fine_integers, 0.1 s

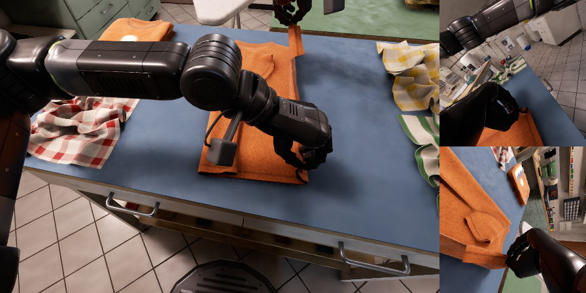R 721 -74 986, 49 -23 -84, 26 96 -11, 0, tips 16 41 122, 21 56 124, 4 56 124, -12 53 122, -28 55 109. L 363 -94 914, 0 -26 -97, 0 97 -26, 0, tips 16 -41 122, 21 -57 125, 4 -57 125, -13 -53 121, -28 -55 109. Base. Head 9 46. Camera 161 12 1240, 55 10 -83, 15 -99 -3
72054,-7447,98583,3060,25690,-2350,0,1573,4147,12207,2088,5595,12438,426,5605,12429,-1236,5323,12151,-2801,5497,10943,36311,-9386,91379,1,31111,-4132,45,1582,-4141,12233,2120,-5659,12487,410,-5713,12455,-1252,-5305,12113,-2780,-5528,10916,0,0,0,1505,7981

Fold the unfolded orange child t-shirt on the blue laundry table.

72038,-5087,97785,3206,25428,-2667,45,1587,4543,12106,2065,5251,12323,458,5612,12424,-1237,5316,12153,-2794,5493,10944,36290,-8647,91102,-8,31076,-4695,0,1582,-4670,12035,2085,-5296,12345,429,-5623,12355,-1253,-5342,12158,-2774,-5524,10917,-12,-10,-3,1480,7980
